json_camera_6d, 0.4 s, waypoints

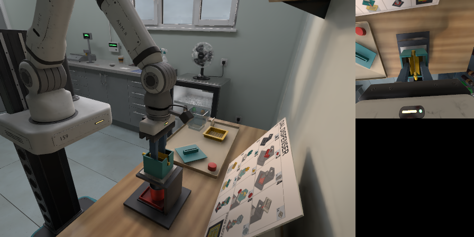R -58 105 529, -5 91 41, -46 34 -82, 30. Base. Camera 1322, 4 -91 -42
{"arm": {"position": [-0.058, 0.105, 0.529], "rotation": [0.884, 0.233, -0.405, -0.464, 0.339, -0.818], "gripper": 0.030}, "base": [0.000, 0.000, 0.000]}

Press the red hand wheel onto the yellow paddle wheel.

{"arm": {"position": [-0.052, 0.080, 0.523], "rotation": [0.885, 0.231, -0.404, -0.463, 0.352, -0.814], "gripper": 0.030}, "base": [0.000, 0.000, 0.000]}
